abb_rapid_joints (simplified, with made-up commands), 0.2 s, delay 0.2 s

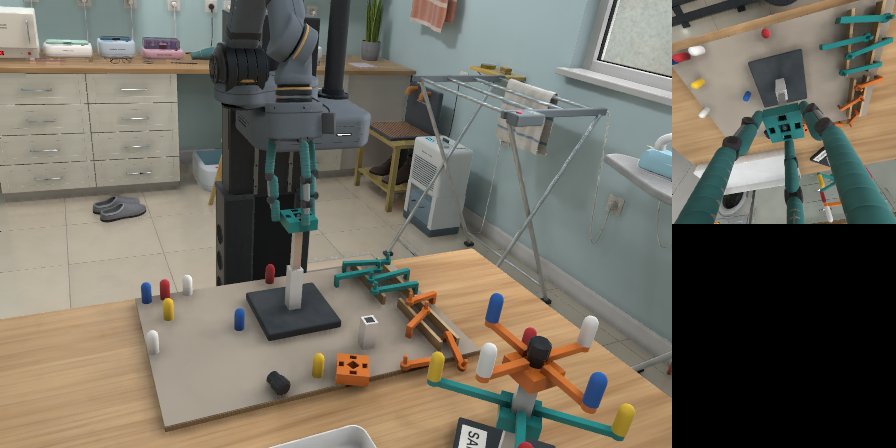R joints 65 -68 15 132 -7 24 -31, 460 -123 1044, 23 1 -97, -49 87 -11, 63. Torso joints 859. Base. Camera 1320 -473 1467, -81 40 -43, 41 91 9
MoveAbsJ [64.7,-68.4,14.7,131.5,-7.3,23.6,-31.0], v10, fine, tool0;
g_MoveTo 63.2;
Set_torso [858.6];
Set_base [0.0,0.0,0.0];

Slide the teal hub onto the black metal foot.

MoveAbsJ [69.2,-73.7,26.7,132.0,-6.6,9.3,-23.6], v300, fine, tool0;
g_MoveTo 57.5;
Set_torso [859.6];
Set_base [-0.1,-0.2,0.0];
